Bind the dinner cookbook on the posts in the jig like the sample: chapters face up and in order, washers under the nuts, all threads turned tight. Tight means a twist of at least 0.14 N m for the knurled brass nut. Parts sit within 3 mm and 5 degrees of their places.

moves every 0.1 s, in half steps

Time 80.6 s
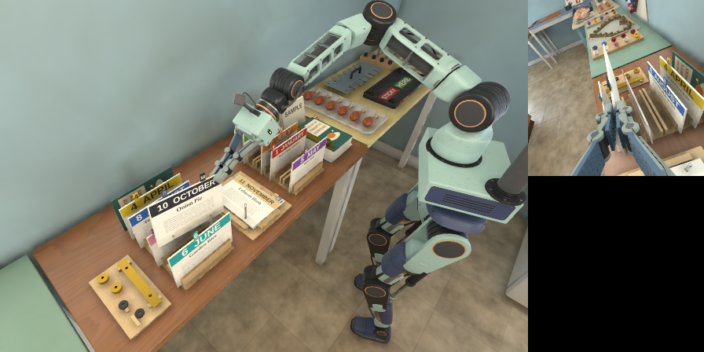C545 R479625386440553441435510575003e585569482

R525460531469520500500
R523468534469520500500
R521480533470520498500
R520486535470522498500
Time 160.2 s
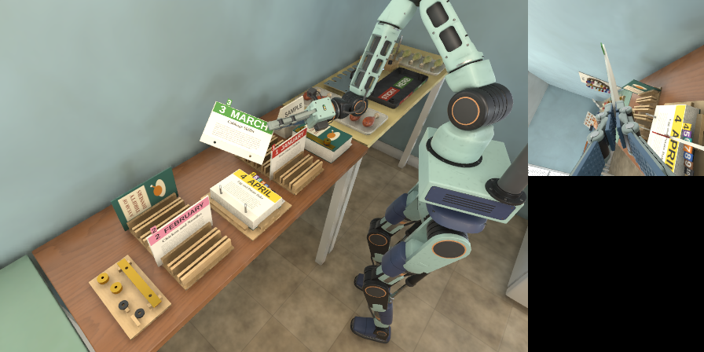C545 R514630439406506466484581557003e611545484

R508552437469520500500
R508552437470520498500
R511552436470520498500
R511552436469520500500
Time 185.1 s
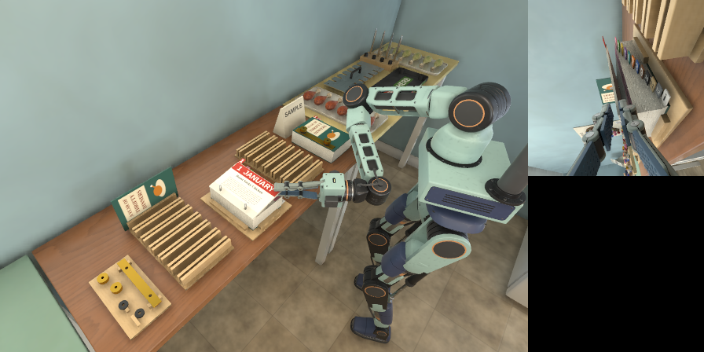C545 R520664408401509510510599512013e590633485

R521498499
R540496496
R545492492503496499500
R535490489509494500500
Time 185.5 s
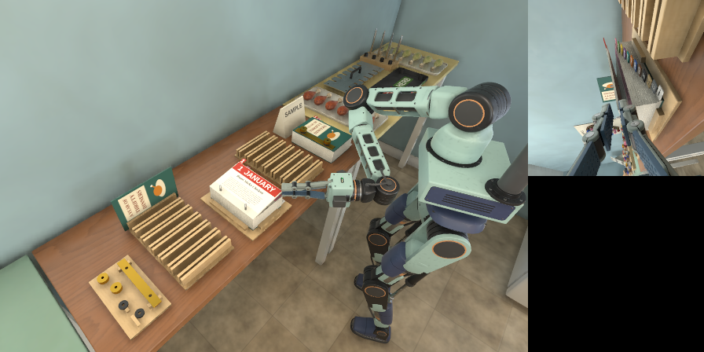C545 R526663407401509509510599513013e591633485

R510484485518486500500
R481478479524480501511
R461474484529476501500
R450474492531474500500
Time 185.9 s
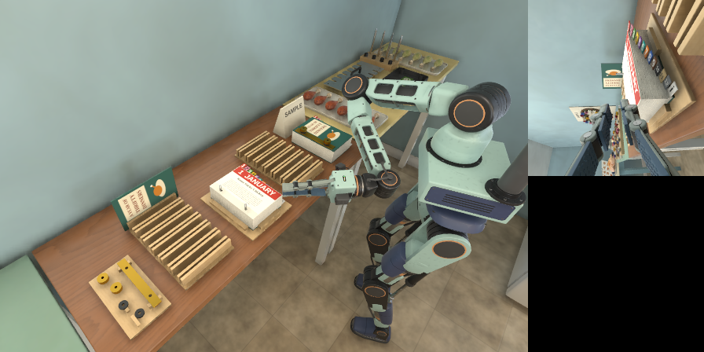C545 R524659404400508497507595530023e588622487

R445476503530474499500
R442478508530476499500
R440482512530476499500
R438482515529474501500
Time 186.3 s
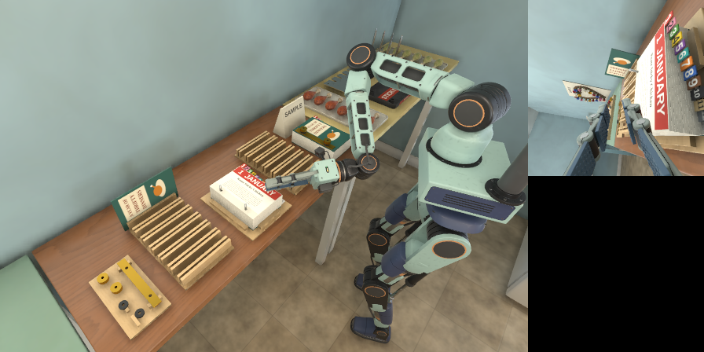C545 R511654405402510481499586552024e587598491

R436484519529474501500
R434484520531476500500
R434484518531476500500
R434484520530474499500
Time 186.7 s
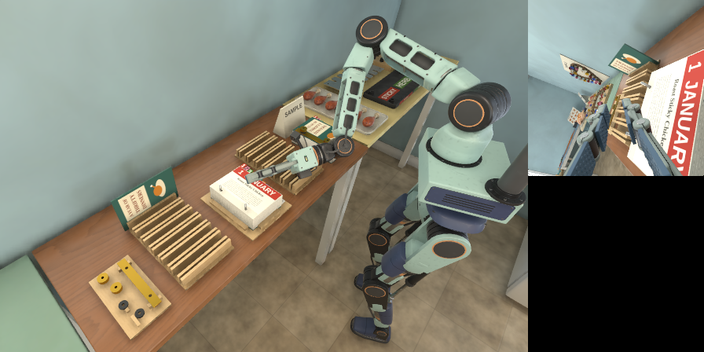C545 R497651408407515466487572568024e589579489

R433486524530474499500
R434486522530476499500
R435486521529476501500
R435486521529476501500e504496502
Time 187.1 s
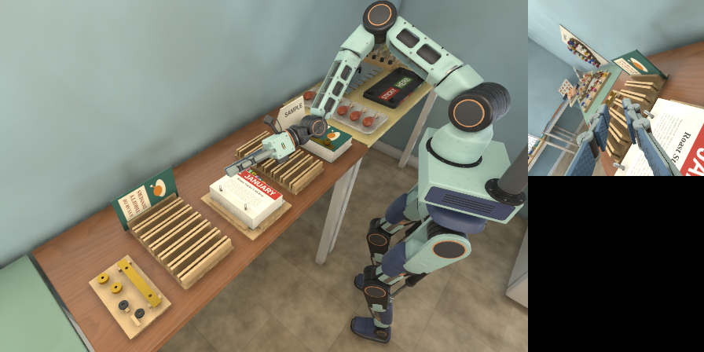C545 R483647413415524453472556578024e590570486

R439488522529478501500e503514508
R445488519527478500500e503530515
R451490517522482500500e495530509
R456494520520486501500e479494480
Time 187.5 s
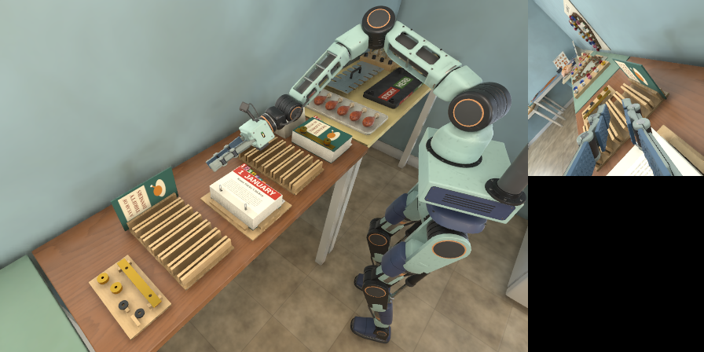C545 R470645417423533445459540582024e590575489

R459496515520486501500
R458494512520484501500
R450492515524482501500
R442490517529478501500
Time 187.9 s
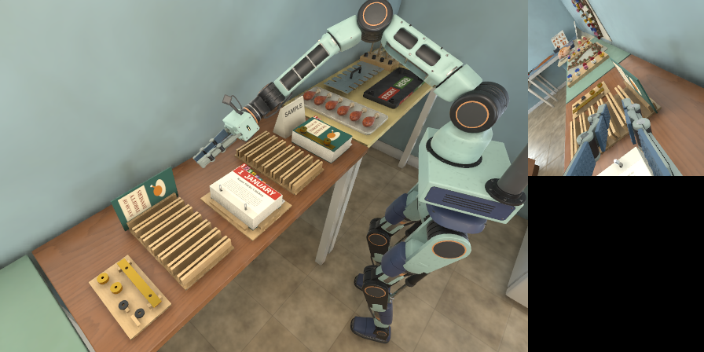C545 R461644421430541442448526582024e580565474

R438488515530476499500
R442492513530478499500
R446494513531478500500
R452498507529478501500
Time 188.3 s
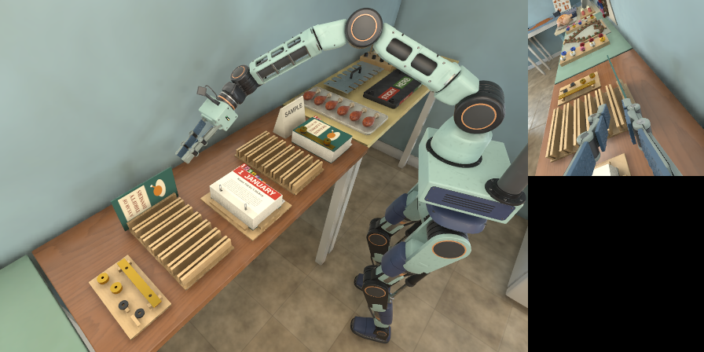C545 R448641424441555441434509574024e569567456

R462502500521484502500
R473504495515490501500
R486500497508496502500
R494500499
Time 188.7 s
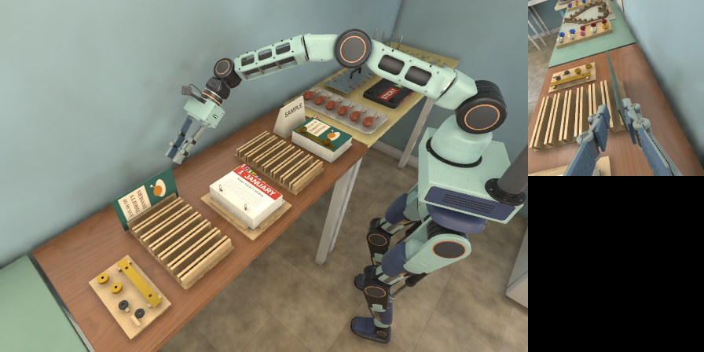C545 R442642423446562442427500568024e563574449

R497500501
R498500499500500500500
R500500500
hold
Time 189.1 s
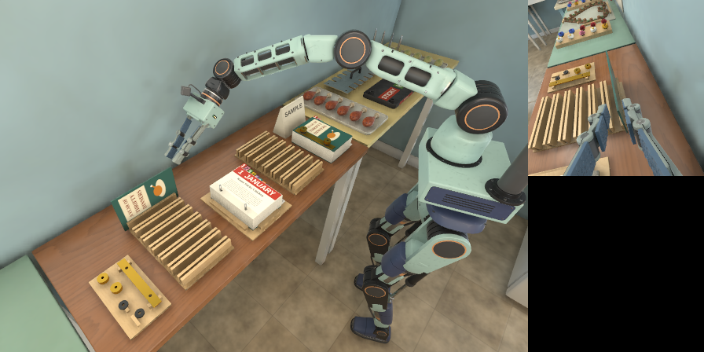C545 R442642423446562443427499568024e563575449

hold
hold
R496508495
R489518490
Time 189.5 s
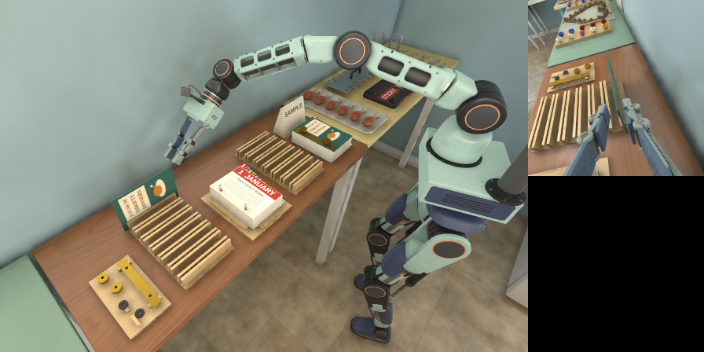C545 R441643422446562443427499568024e562575449

R484530483
R481536479502500501500
R483530480
R489522487
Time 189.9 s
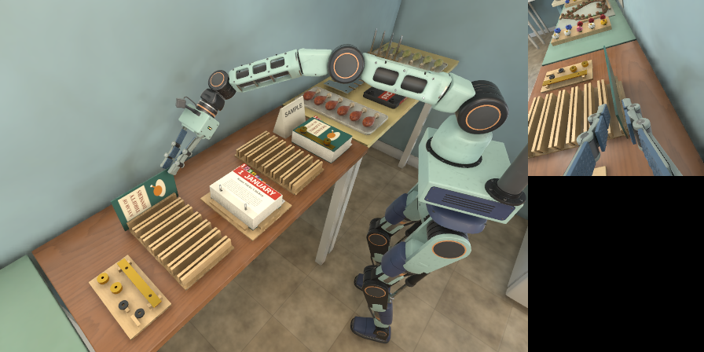C545 R438649418446562443427499568024e559583446

R494512495
hold
hold
R500498500500500500476
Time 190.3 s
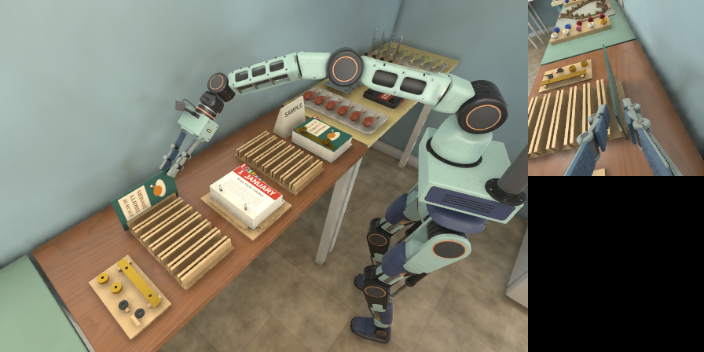C545 R437650418446562443427499568024e559585445

hold
hold
hold
hold
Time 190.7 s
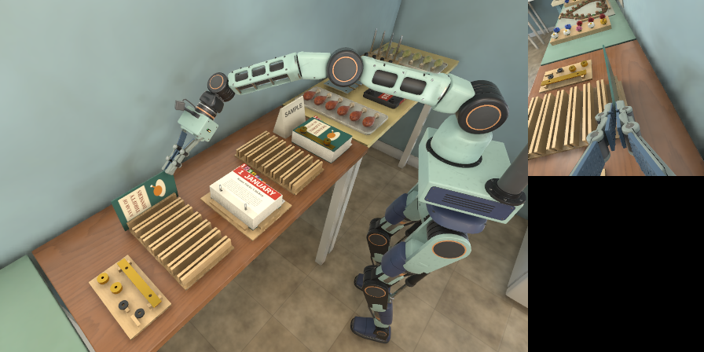C545 R437650418446562443427499568003e559585445

hold
hold
hold
R500476500
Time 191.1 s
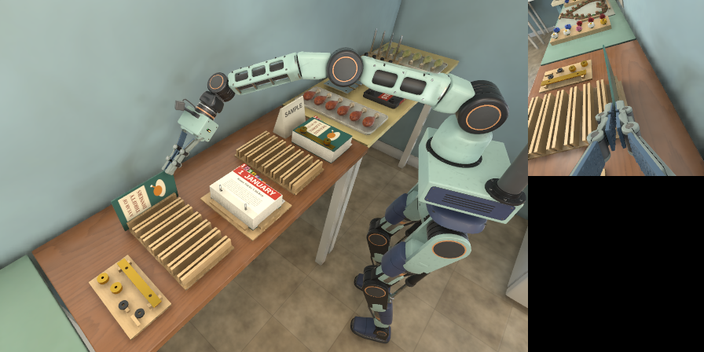C545 R437650418446562443427499568003e559585445

R500450500
R500426500
R503420499497502501500
R513432497488508501500
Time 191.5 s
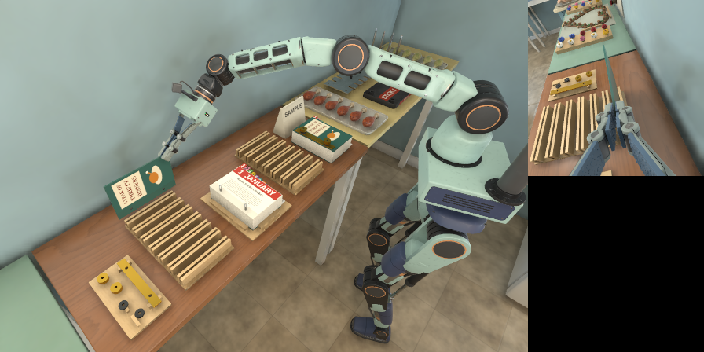C545 R438635418445561443428500569003e561577444

R526452498479512501500
R536472496473516500500
R541486494470520498500
R549498492470520498500
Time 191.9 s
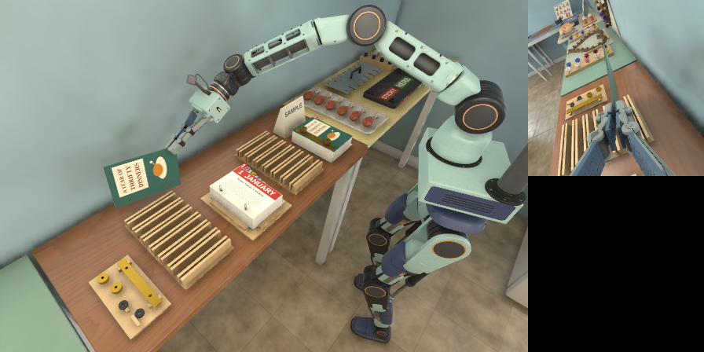C545 R446630417437549440438514577003e569562453

R554504492469520500500
R556510493467520499500
R558514492467520499500
R556518491469520500500
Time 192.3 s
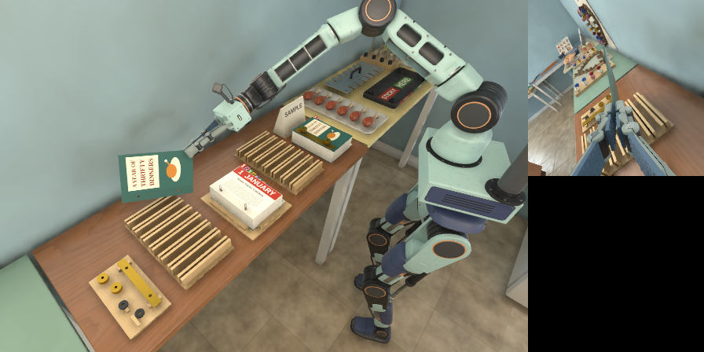C545 R458632415427536442452533581003e580560469

R556516491469518500500
R556514491469516500500
R555512490470516501500
R554514487471518499500
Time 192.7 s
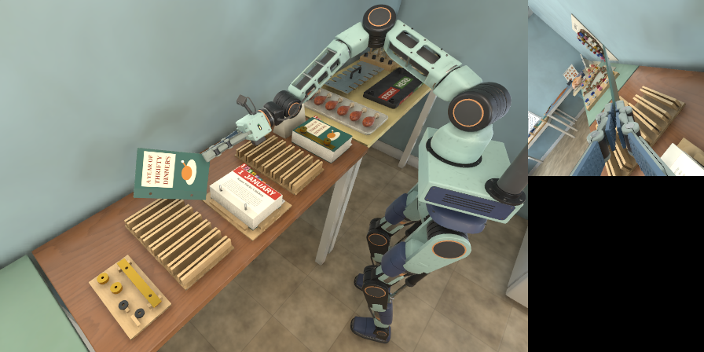C545 R470636414419523446463552577003e590573488

R555520490471520499500
R556522493470520501500
R556522495469520500500
R557522494470522498500
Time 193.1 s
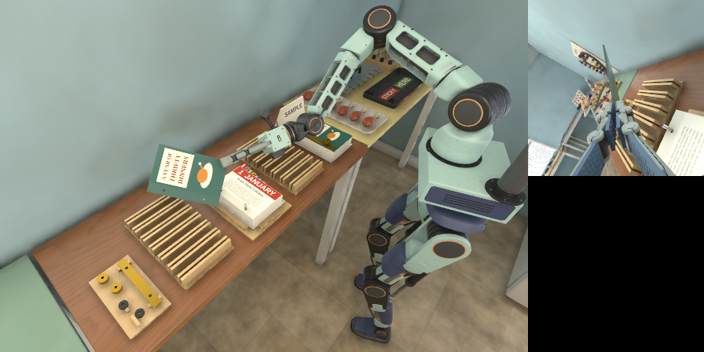C545 R482640412412513455475568569003e592574490

R557520494470522498500e506546519
R558522492469520500500
R557520494468520501500
R556520493469520500500
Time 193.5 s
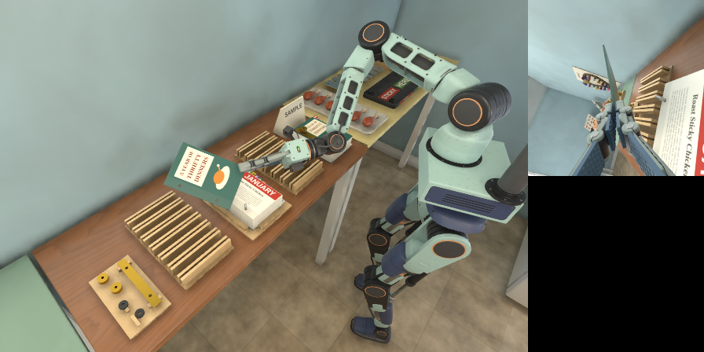C545 R495645411405504468486583554003e593586494

R558522492469522500500
R556522493469522500500
R556522493469520500500
R553522494469520500500
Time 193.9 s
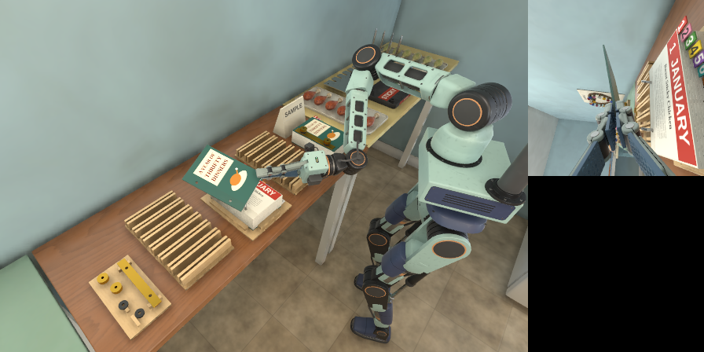C545 R507650410401500484494594535003e594604495

R550524494469522500500
R546526494470522501500
R544526493470520501500
R536528496470520501500e502586470
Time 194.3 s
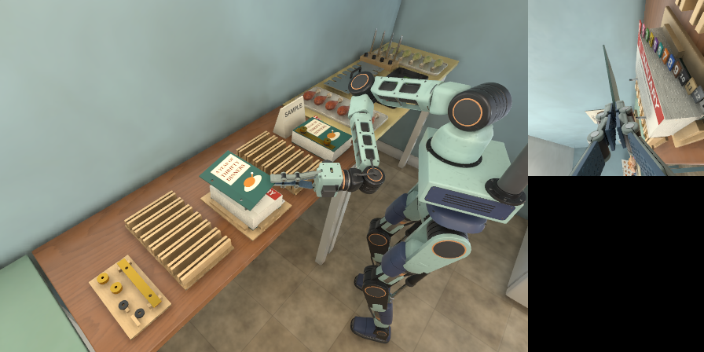C545 R517655409400499500499599513003e595625492

R526532498471520499500e488564462
R514530498479514501500e484540469
R505522498490506502500
R500514500496502500500
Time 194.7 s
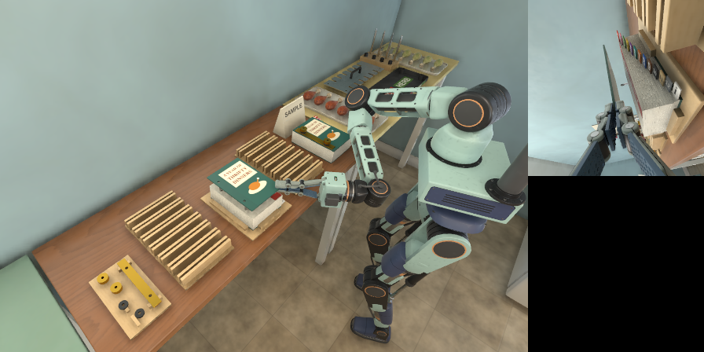C545 R520661408400499509499600500003e593635486

hold
hold
R500500500
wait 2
R504500502
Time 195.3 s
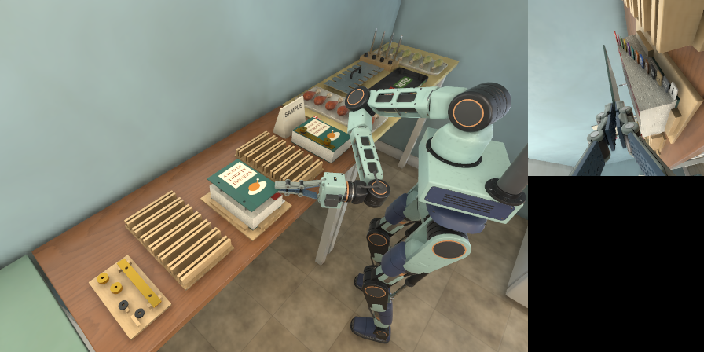C545 R520661408400500509500600500003e593636486

R505500503502500501500
hold
hold
hold
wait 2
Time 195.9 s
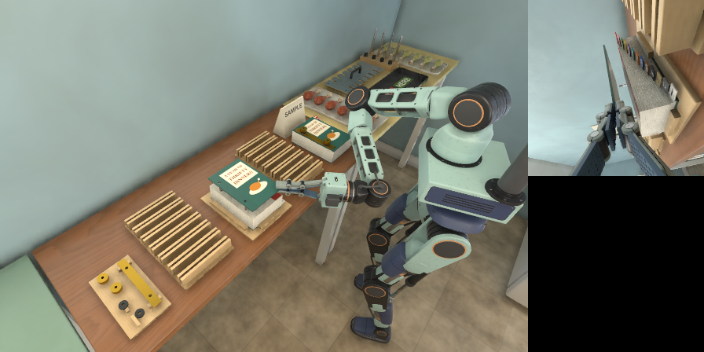C545 R520661409400499509499600501003e593636486

R502504501
R501508503
R501512503
R500512500501500498500
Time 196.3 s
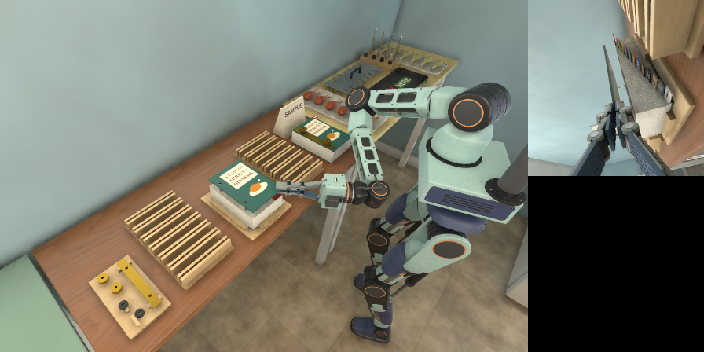C545 R521663409400499509499600501003e594636486

R501508498505500496500
R501504498509500491500
R498496499514500487500
R498492499517500484510
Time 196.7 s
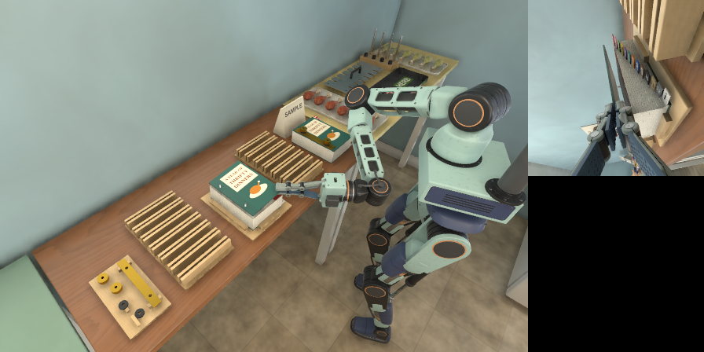C545 R520664409401506509507599509003e593634486

R499496497513500489507
hold
R500500500500500500500
hold
hold
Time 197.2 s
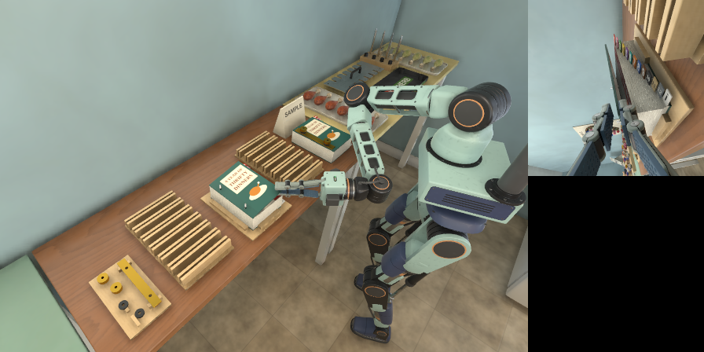C545 R520663408401509509510599512013e592633486

R520498501
R538496497
R539492486503496499500
R524486476507492499500
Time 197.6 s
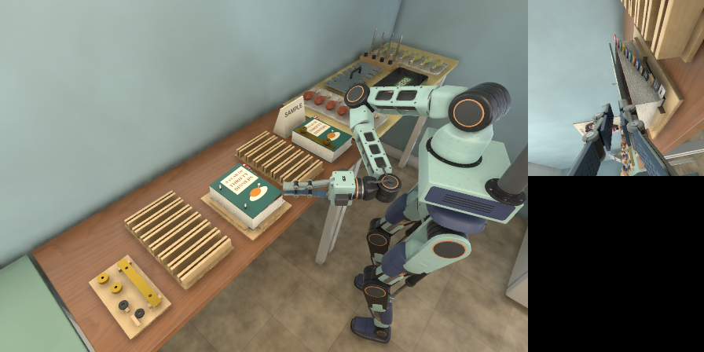C545 R527662407401510507511598514013e592633486

R487476469515486497500
R451466468523478494500
R438464488526474493500
R444470516526472493525
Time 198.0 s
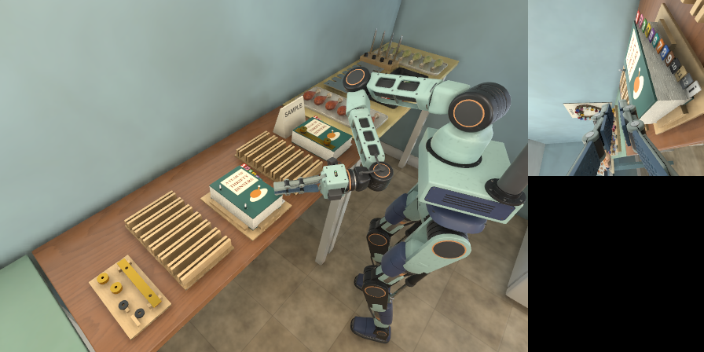C545 R517655402401513494511594532013e588620488

R461478545526472493500
R479486568528472494500
R502492582529472492500
R517492590527472491500
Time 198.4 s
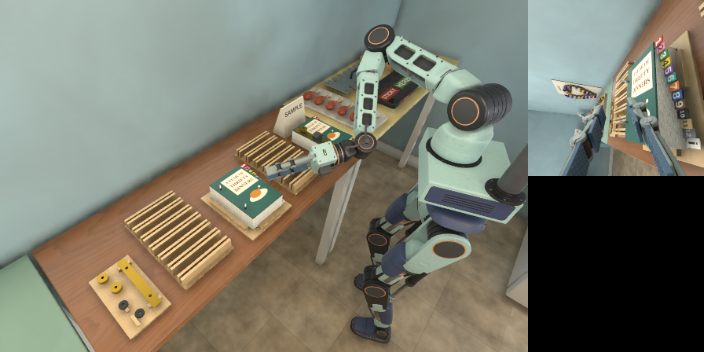C545 R514652417405521477506585553038e601590499

R529492592526472493500
R537492589526472493500e625410520
R539492581527472496500e626436518
R537492568526472498500e615468512
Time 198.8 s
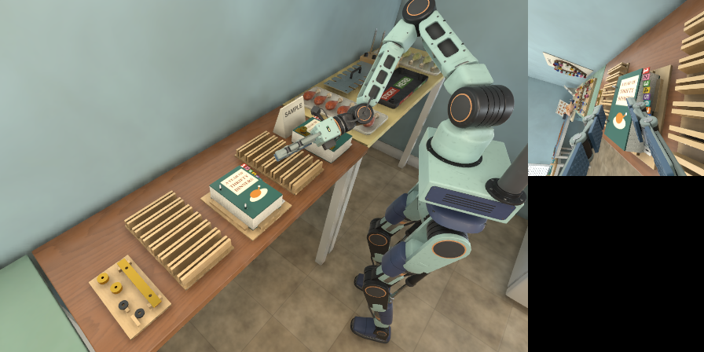C545 R522650435412531463497573569038e627570504

R528496555525470499500
R520498540524470501500e595540520
R510500528521474502500e562540514
R504502518519480503500e511492497
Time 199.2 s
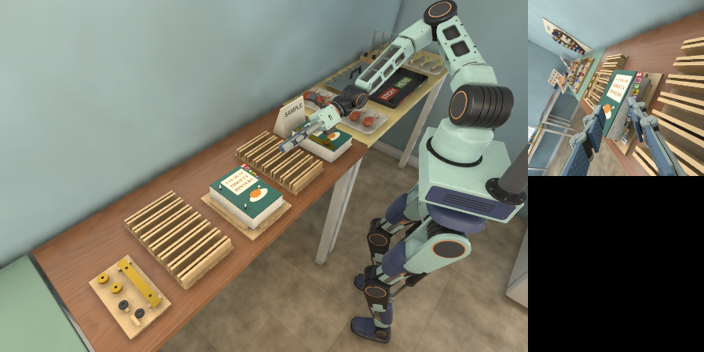C545 R526650444421538452482560578038e647574508

R501502507516480504500e462440478
R499502502518474505500
R499502502521468504500
R498502499521466504500
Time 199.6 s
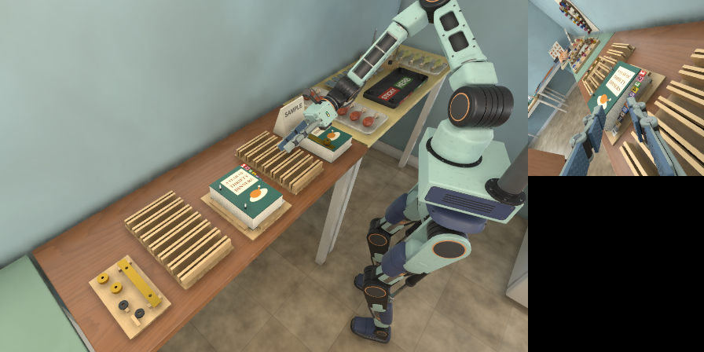C545 R526650445430543442464548580038e635559501

R496502495522468505500
R494504495522470505500
R494504495521468507500
R494504495521468507500
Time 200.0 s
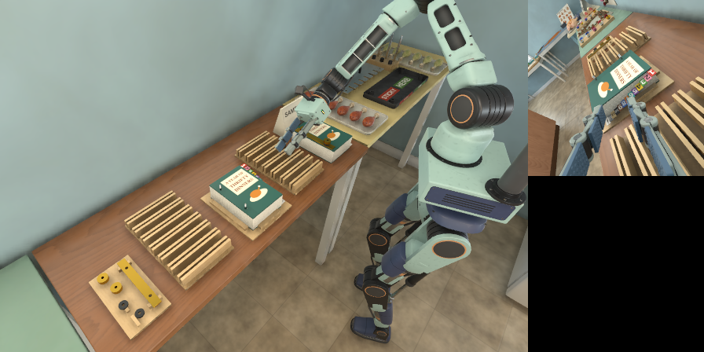C545 R525651444443550435443534575038e623551494

R494504495522468505500
R494504495522468505500
R492504494522468505500
R492504494522470505500
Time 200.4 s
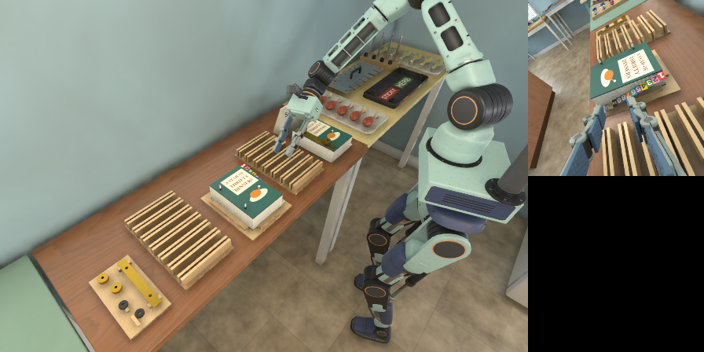C545 R523652443457559432425519564038e614547487

R492504494521470507500
R494506495521468507500
R494504495521468504500e469494477
R492504494522468505500
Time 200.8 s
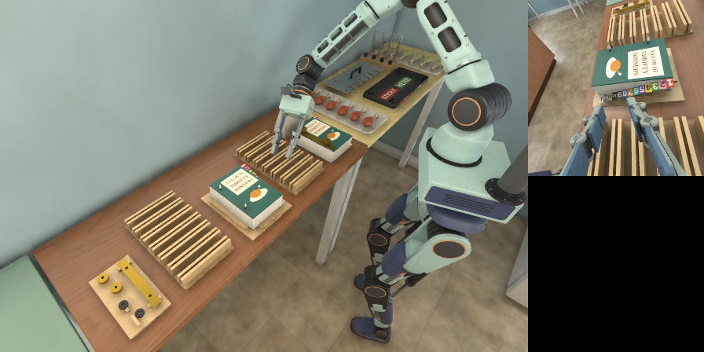C545 R522653441471568433412507546038e606545482

R492504494522468505500
R492504494522468505500
R492504494521468507500
R494504495521470507500
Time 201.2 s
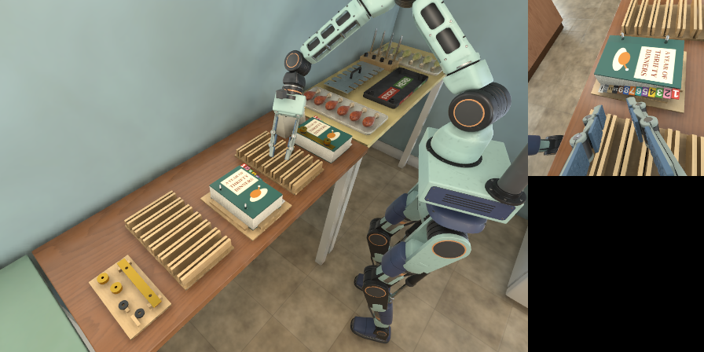C545 R520653440483578439403497524038e600543476

R494504495522470505500
R492504494522468505500
R491504495522468505500
R493504496521468507500
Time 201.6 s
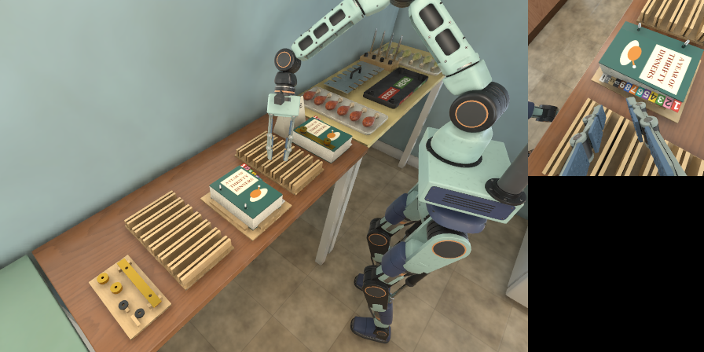C545 R518654439493587450400492499038e594542469

R494504495521468507500
R493504496522470505500
R491504495522468505500
R492504494521468507500
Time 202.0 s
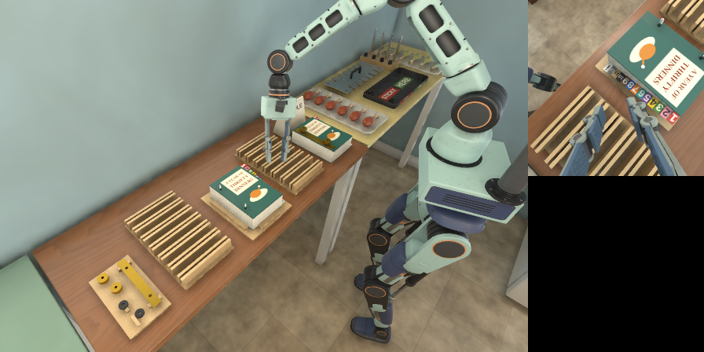C545 R517655438500593464404490474038e590540462

R493504496521468507500
R493504496522470505500
R491504495522470505500
R492504494524468506500
